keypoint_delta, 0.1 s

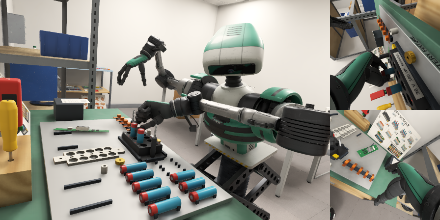R -132 128 971, 1 100 0, -85 0 -53, 96, tips 15 -12 123, 21 106 124, 4 106 125, -13 107 122, -28 104 102. L -71 239 679, -70 49 -52, 61 2 -80, 6, tips 15 -32 124, 15 -62 126, 7 -45 63, -10 -42 56, -22 -42 51. Base. Camera 313, 3 24 97, 99 -13 0

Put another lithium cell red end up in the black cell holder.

Rt500500500 L500503500496500505504500495t501481494i503520493m500500500r500500500l501501501 B500500500
